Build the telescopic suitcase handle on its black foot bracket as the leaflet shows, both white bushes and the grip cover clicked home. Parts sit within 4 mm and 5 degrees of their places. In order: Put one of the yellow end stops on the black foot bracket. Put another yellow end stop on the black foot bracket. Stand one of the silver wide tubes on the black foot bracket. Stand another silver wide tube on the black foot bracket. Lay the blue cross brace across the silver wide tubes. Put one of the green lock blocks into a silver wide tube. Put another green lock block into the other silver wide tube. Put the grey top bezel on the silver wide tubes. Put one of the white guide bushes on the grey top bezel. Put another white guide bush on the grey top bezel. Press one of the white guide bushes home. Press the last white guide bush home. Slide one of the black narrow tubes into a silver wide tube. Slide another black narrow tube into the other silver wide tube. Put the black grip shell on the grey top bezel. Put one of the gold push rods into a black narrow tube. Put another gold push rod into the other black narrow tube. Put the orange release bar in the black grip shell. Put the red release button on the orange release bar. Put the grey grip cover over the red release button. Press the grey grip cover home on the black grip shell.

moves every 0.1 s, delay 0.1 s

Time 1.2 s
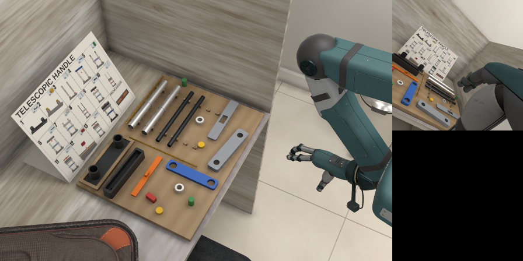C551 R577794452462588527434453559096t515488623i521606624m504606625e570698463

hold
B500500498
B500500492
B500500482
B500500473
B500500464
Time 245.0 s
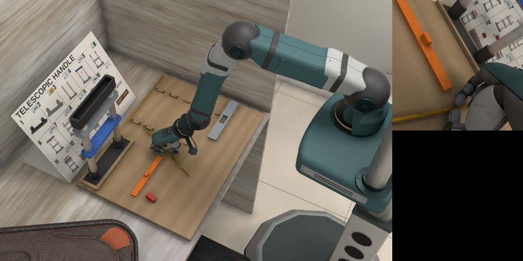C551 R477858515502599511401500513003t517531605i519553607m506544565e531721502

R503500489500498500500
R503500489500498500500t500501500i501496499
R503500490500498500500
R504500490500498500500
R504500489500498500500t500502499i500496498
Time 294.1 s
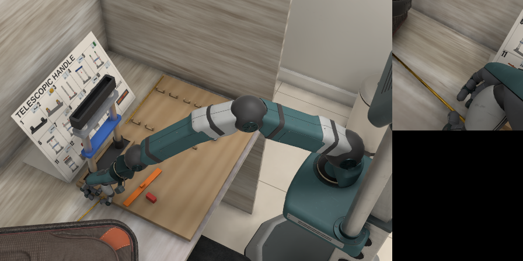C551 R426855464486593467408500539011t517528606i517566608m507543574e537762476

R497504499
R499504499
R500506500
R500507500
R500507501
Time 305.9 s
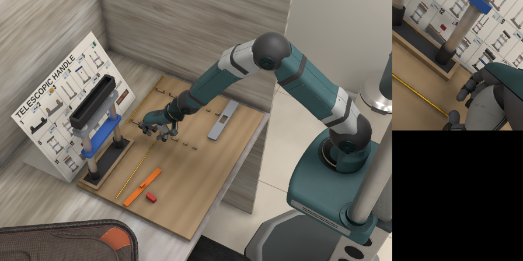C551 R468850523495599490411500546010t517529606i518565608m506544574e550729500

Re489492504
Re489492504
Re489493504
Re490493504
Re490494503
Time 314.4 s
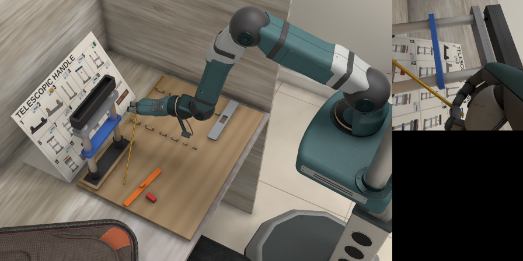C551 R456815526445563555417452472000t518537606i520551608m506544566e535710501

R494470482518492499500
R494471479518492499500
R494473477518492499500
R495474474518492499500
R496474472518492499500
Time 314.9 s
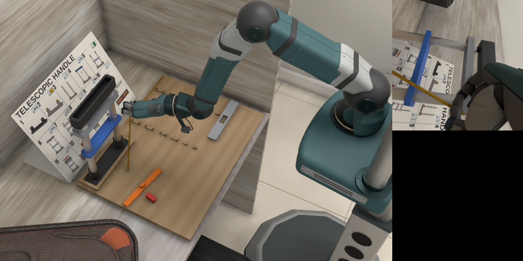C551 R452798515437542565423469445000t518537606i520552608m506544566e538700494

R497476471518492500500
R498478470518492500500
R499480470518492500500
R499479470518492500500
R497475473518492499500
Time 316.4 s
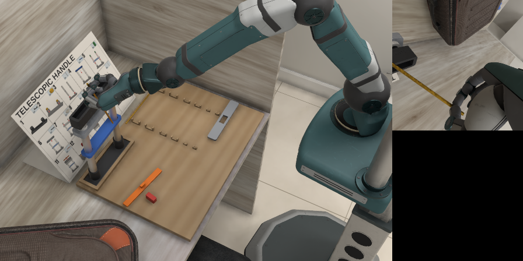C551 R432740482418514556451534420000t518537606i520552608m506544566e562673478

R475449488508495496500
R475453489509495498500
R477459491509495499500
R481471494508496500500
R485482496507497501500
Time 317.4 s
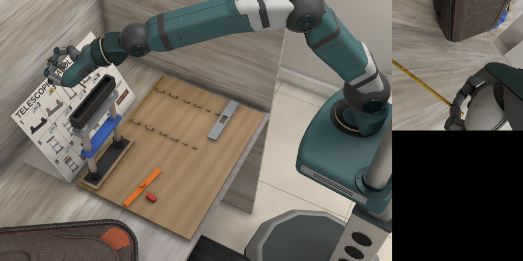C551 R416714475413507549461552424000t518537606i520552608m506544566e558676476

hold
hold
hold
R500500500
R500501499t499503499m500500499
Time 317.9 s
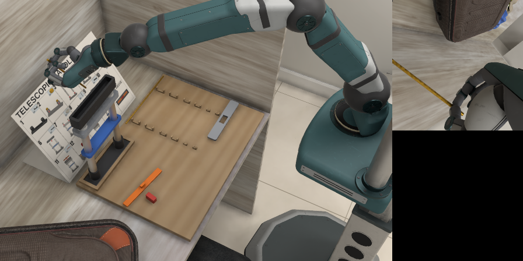C551 R416714476413507549461552424000t518537606i520552608m506544566e558676476

R501504496
R502507493499499500500
R502510489
R502512486499498499500
R500512484499498499500
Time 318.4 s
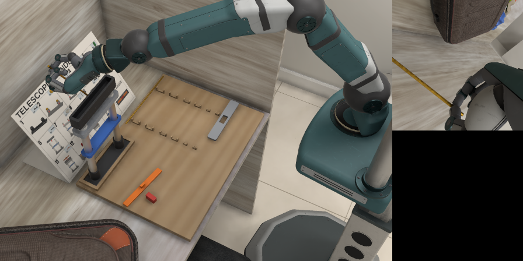C551 R416718472413507548462551423000t518537607i520552608m506544566e558676475

R498511484499498500500
R496510486499498500500
R494510487
R493509487499498500500
R494508487
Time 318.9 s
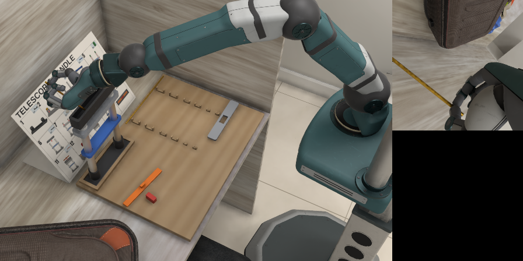C551 R414723465411509545465550421000t518537607i520552608m506544566e555678473

R496506489
R497504492500499500500
R498502496
R499502498
hold
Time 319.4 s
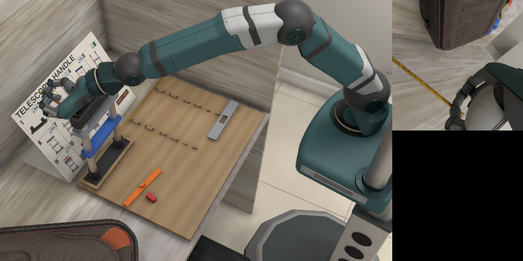C551 R412726461411509544466550420000t518537607i520552608m506544566e553681471

hold
hold
R501499502499501500500
R501499504497502501500
R502497509494503503500
R503496513491505504500
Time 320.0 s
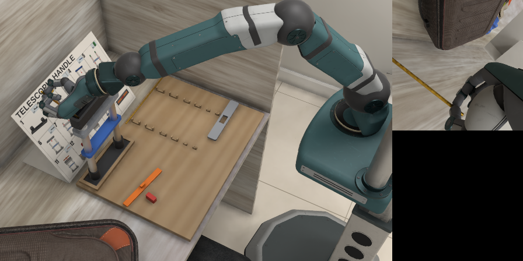C551 R412726461411509544465548420000t518537607i520552608m506544566e553681471

R504494515489506505500
R505493515488506505500
R505493516488506505500
R505495518488506505500
R505495521488506505500
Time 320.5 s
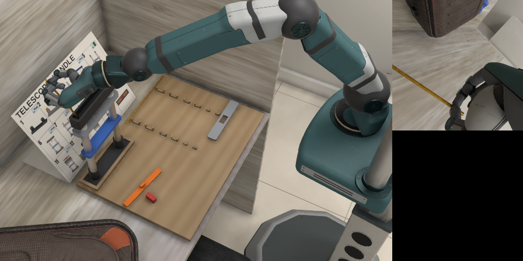C551 R415723468415511551454529416000t518537607i520552608m506544566e555678474

R506495522487506506500
R507496523487506506500
R507496522488506505500
R505496519490505504500
R504497514492503503500
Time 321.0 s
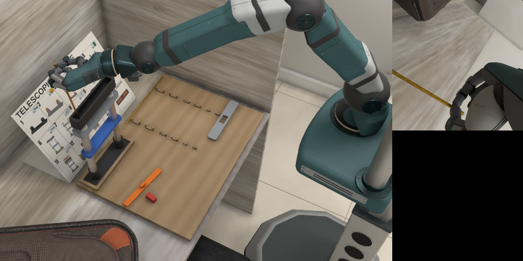C551 R418721479419515557444505418000t517537607i520552608m506544566e558676477

R502499508496502502500
hold
R500499501
hold
hold
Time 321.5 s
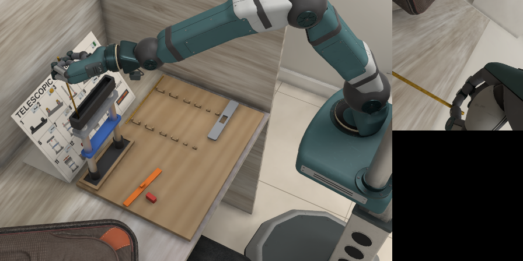C551 R419720483420517558441498419000t517537607i520552608m506544566e559675478

hold
R500504501499500500500
R501509503498501501500
R502517506497501501500
R502524507496502501500
R502531507497502501500
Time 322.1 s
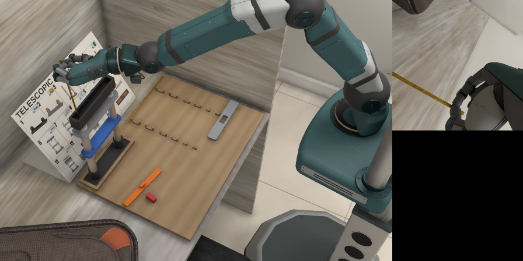C551 R419724484421517558440496420000t517537607i520552608m506544566e558676479

R502536507497501502500
R502542505498501501500
R501545503
R500548502
R500549502
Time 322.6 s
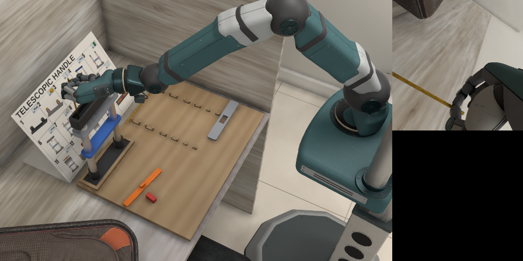C551 R420746487422519559439491421000t517537607i520552608m506544566e551682479

R501547501
R501545501
R501538501
R500530501
R500519500
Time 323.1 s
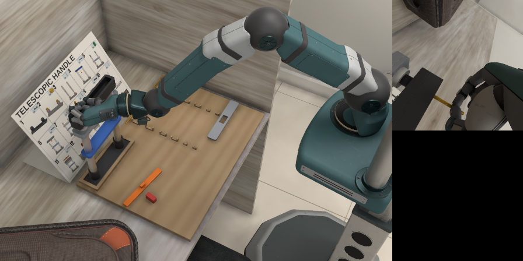C551 R420768487422519559438491422000t517537607i520552608m506544566e542693480

R500511500t501503499i500497498
Rt500501499i500499499
Rt500499500i500501500
Rt500496500i500503500
Rt500494501i500506500
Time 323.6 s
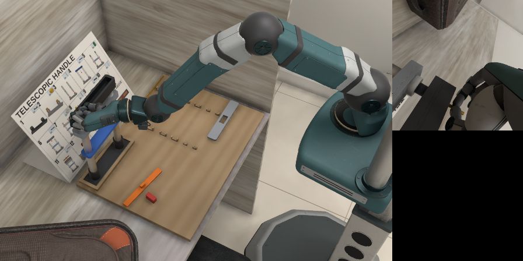C551 R420772487422519559438491422000t517536606i520552608m506544566e539696480

Rt500494500i499511500m500499504
Rt500497500i498508500m500500506
Rm500500506
Rm500500505
Rm500500502
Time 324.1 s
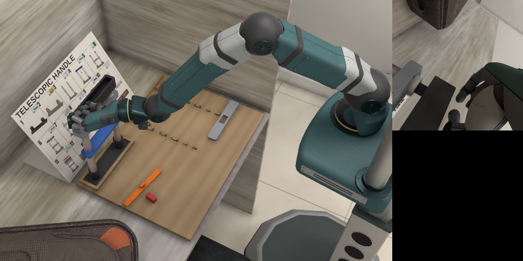C551 R420772487422519559438491422007t517531607i518563608m506544571e539696480

Rm500500502
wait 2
R502498499
R505495497t500498500i500502499
R510489494499499500500
R515486493
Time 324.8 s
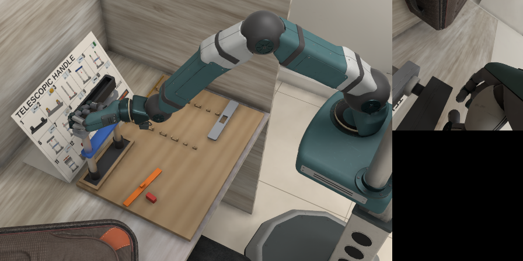C551 R421771487421519559439491421009t517530607i518564608m506543574e540695479

R521489498497500498500
R525496505494502496500
R528508516491504494500
R529519525489506493500
R529527531488508492500
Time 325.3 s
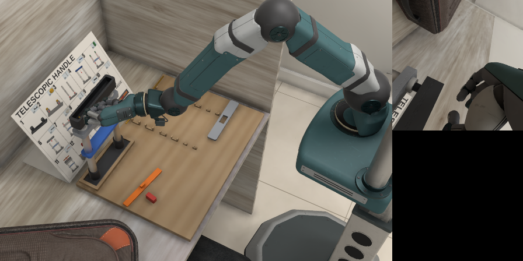C551 R434770489425529559436487424010t517529607i518565607m506543574e547687480

R529529534487509492500
R530530535487510492500
R529530536487511493500
R526530538487512493500
R523529540487512493500
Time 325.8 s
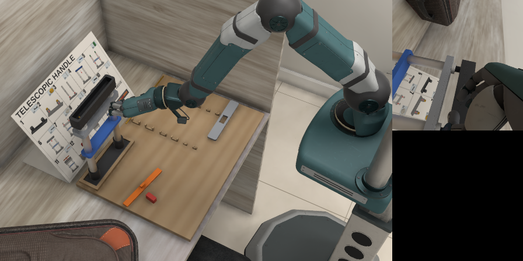C551 R449786505440552560423480440010t517529607i518565607m506543574e548685486

R519527543487513494500
R517527546488514494500
R515527548488514495500
R514527548489514495500
R513527548489514496500
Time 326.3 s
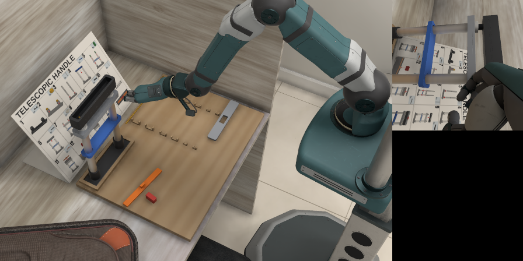C551 R459801527460571558409478465010t517529607i518565607m506543574e547689497

R512527548489514496500
R510528548488515496500
R508529547488514495500
R507531547488514495500
R506531547489514496500
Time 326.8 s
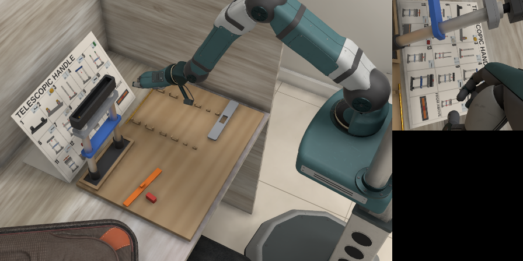C551 R465816551480584550402481493010t517529607i518565607m506543574e544698509

R505532547489514497500
R505532547489515497500
R505532548488515496500
R506531548489515496500
R506531547489515497500
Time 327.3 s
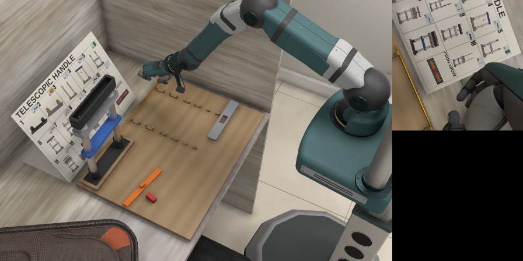C551 R468833574497594534403489522010t517529607i518565607m506543574e543714523

R506531546490515498500
R505529543491513498500
R505525537492511498500
R503518527494508499500
R502511517497505500500
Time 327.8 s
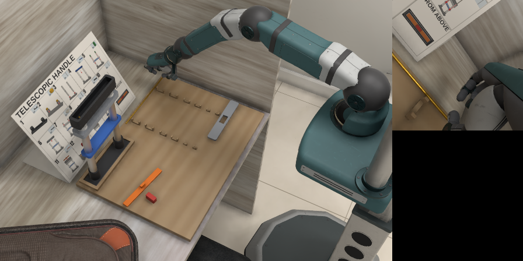C551 R471848594507598516411499545010t517529607i518565607m506543574e545735533

R501505508499502500500
hold
hold
hold
R500504501
R500508501
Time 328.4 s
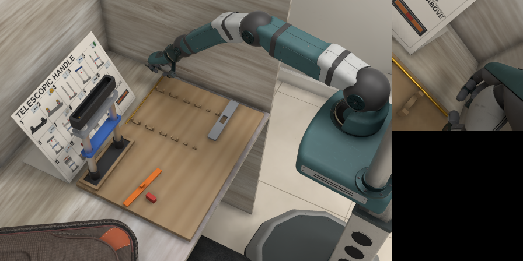C551 R471850597508599514412500547010t517529607i518565607m506543574e546741535

R500513502
R500514502501500501500
R501514502
R501512502
R501508501
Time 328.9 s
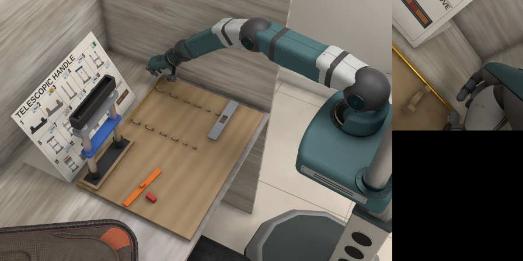C551 R471856598508599515412499547010t517529607i518565607m506543574e546747535

R501506500
hold
hold
Rt500505500i500495500
hold
